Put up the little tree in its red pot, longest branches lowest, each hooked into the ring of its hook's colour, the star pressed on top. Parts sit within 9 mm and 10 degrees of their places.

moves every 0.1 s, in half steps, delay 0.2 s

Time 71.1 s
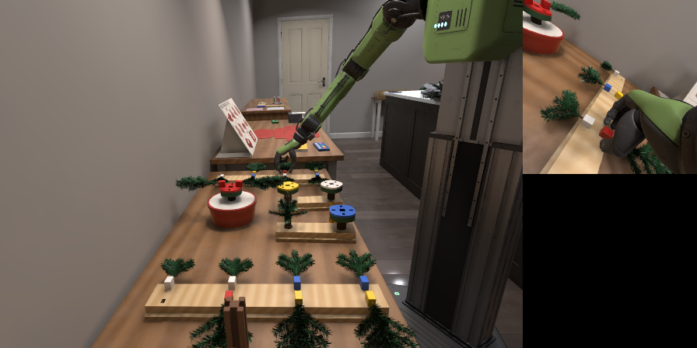C519 R520601546497600497401497510025t515527624i524567625m506567625r490540566e594499554

Ri500494500m500495500
Rt500503500i500494500m500495500
Rt500504500i500500499m500494499
Rt500504499i499497499m500498499
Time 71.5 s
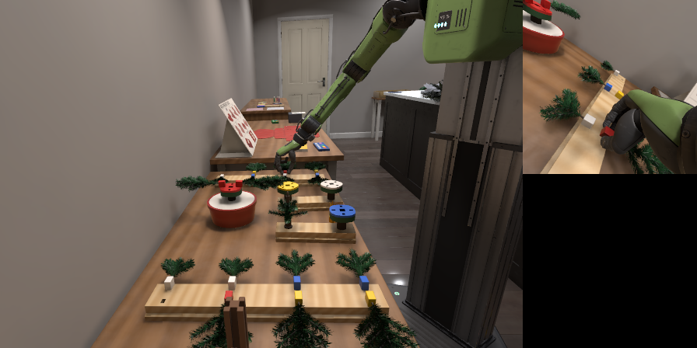C519 R520601546496600497401497510013t515532624i524559626m506560626r490540566e594500553

Rt501511496i499494497m500495497r500500498
Rt501518493i498489496m499492495r500500497
Rt501519493
R500490500499500498500m499491496r500500497
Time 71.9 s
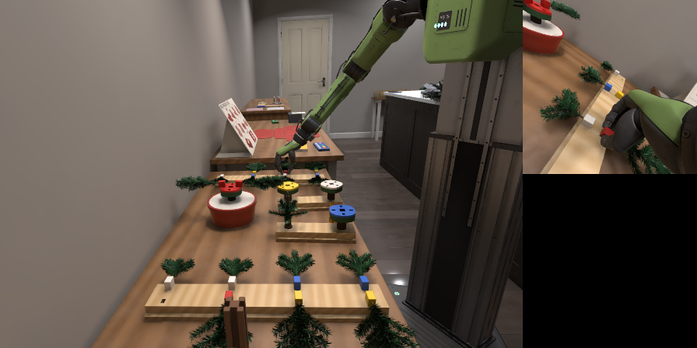C519 R520601546496600497401497510011t516533624i524558626m506558626r490540566e594500554

R500482500500500497500i498489497r500500497
R500478500t502518494
R499478498500500497500r500501497
R499480498500500497500
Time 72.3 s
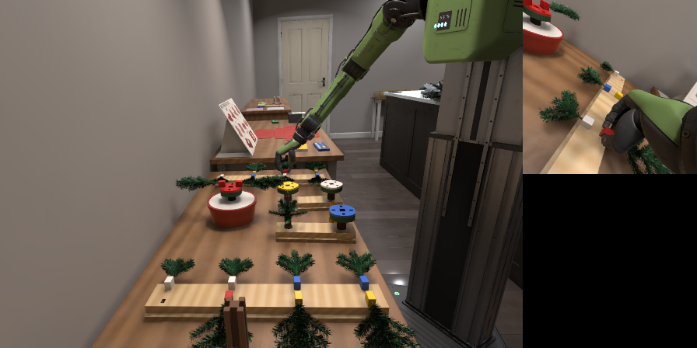C519 R520600546497600497401497510009t515534624i524558625m506558625r490540562e593497555

R500480500500500497500
R497476500502500496500i498490496r500501497
R490474495
R466474485507504505500
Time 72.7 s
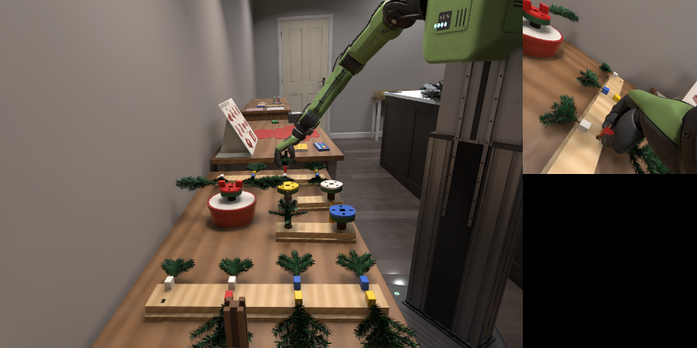C519 R520596546500600497400500510009t515533624i524557626m506558625r490541559e590491557

R439476476515508514500
R423478464519510518500
R421484452519510518500
R422486441515510514500
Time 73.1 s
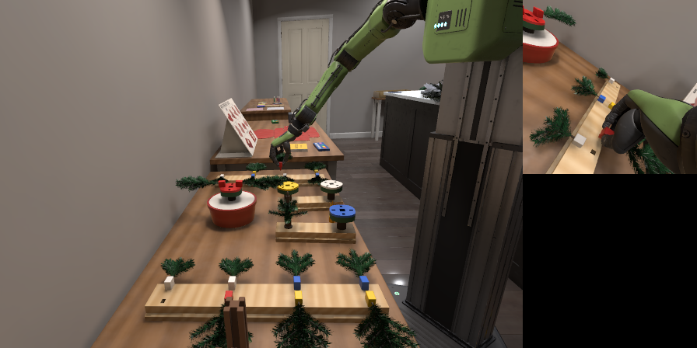C519 R513590544496600503401496513009t515533624i523557626m506558625r490542556e586489557

R424486431511510509500
R428482422510510505500
R432478411506508500500
R437474404503504497500
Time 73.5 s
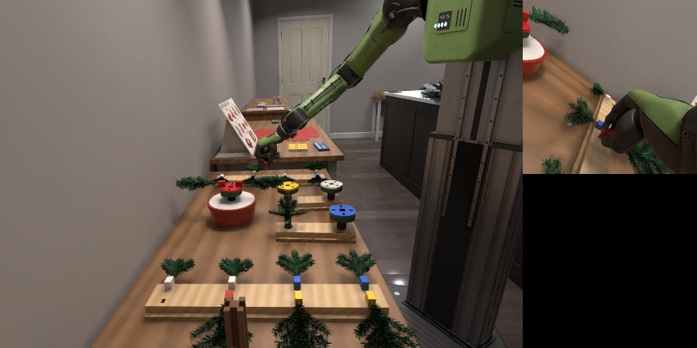C519 R497587533487598514403484519009t515533624i523557626m506558625r490542556e586507547

R443470401502500496500
R447468397498498494500
R454466396496496493500
R460466397496492493500
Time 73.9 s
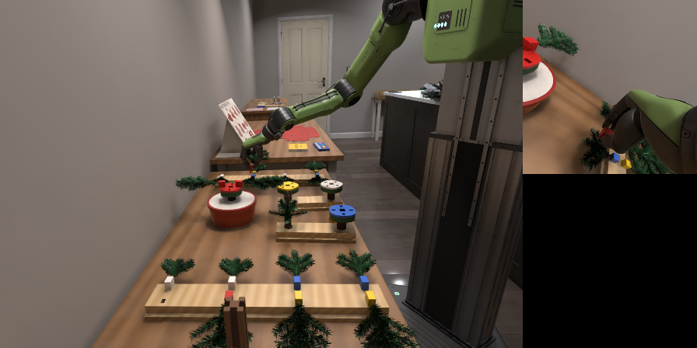C519 R483582514489598518404485522009t515533624i523557626m506558625r490542556e578522530

R464468399493490492500
R471474406492490494500
R478480418493492495500
R486490435492492497500
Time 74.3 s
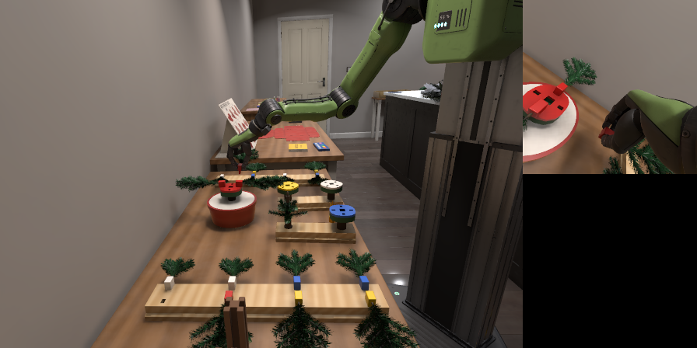C519 R474575492494599514402491518009t515533624i523557626m506558625r490542556e569529513

R489496451493494498500
R495500473
hold
hold
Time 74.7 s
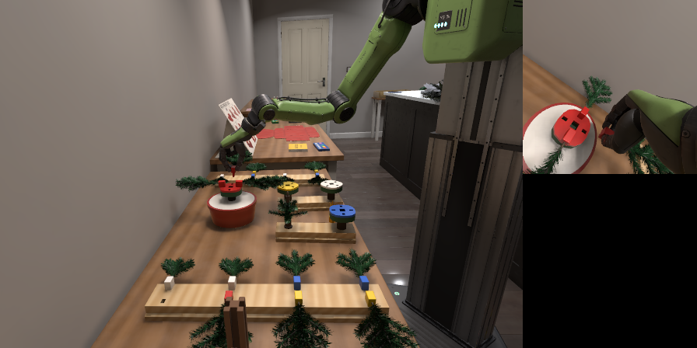C519 R471573478496600509401495513009t515533624i523557626m506558625r490542556e564531502

hold
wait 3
R499502487497500500500
R497506476494500500500
R497510473494498500500
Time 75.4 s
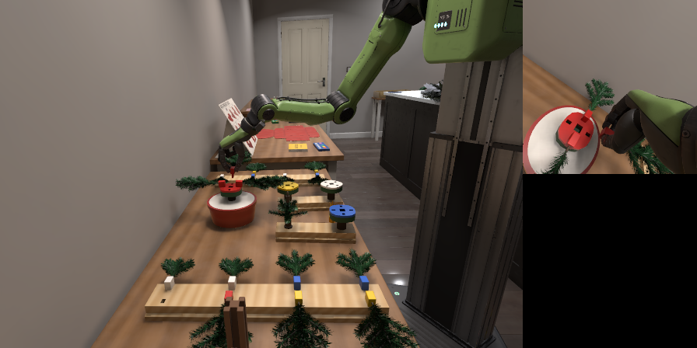C519 R470573476496600508401495512009t515533624i523557626m506558625r490542556e564531501

R498512480
R499510490497498500500
R500508497
R501512502
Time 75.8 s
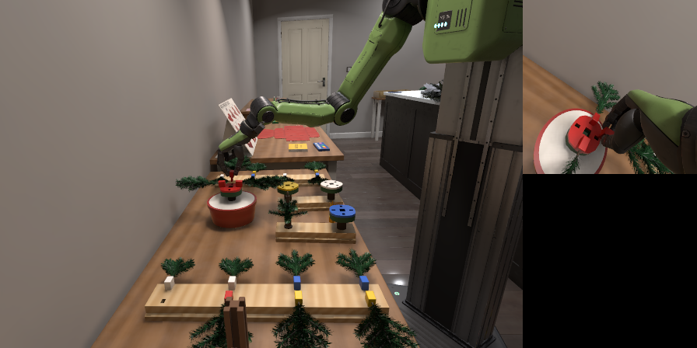C519 R470575472496600505401496512009t515533624i523557626m506558625r490542556e564532498

R501516502
hold
hold
R500500500m500493497r500501499
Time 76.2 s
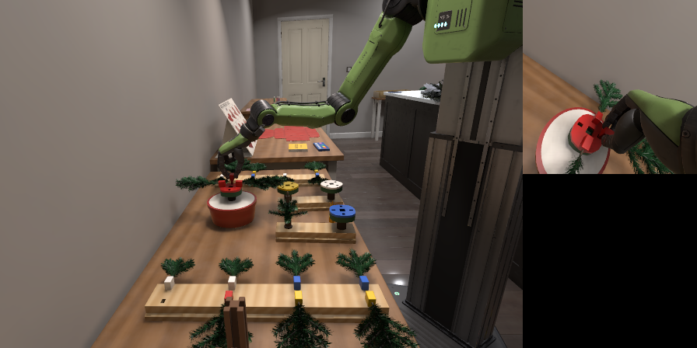C519 R470577471496600504401496511009t515533624i523557626m506558625r490542556e564532497

hold
hold
R500504500
R500510500
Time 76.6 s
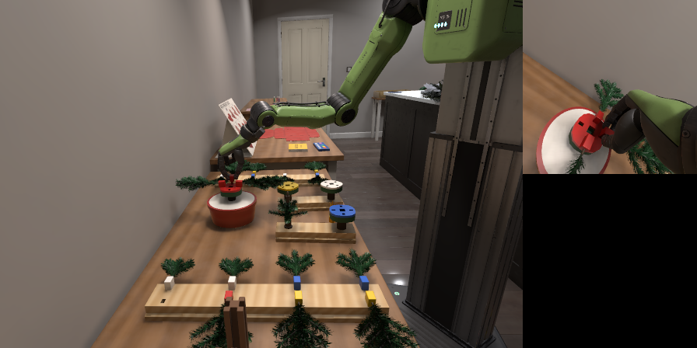C519 R470578471496600504401496511009t515534624i523557626m506558625r490543555e564532497

R502512499
R502510499500500500500
R500506500
R500502500500500500500t501514495i499492497m500494497
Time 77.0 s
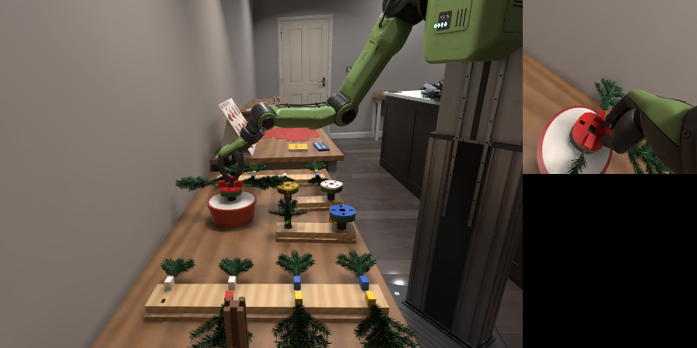C519 R470579471496600503401496511009t515534624i523557626m506558625r490543555e564532497

Rt500505499i500497499m500498499
Rt500499500i500501500m500501500
Rt500498500i499502500m500502500
Rt500497500i499503500m500503500
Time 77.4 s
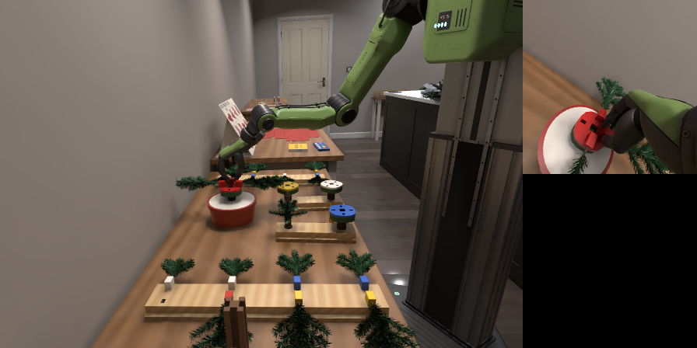C519 R470580471496600503401496511010t515533624i524557626m506558625r490543555e564532497

Rt500496500i500504500m500504500
Rt500495500i500508500m500506500r500498504
Rt500497500i500506500r500497506
Rr500497507
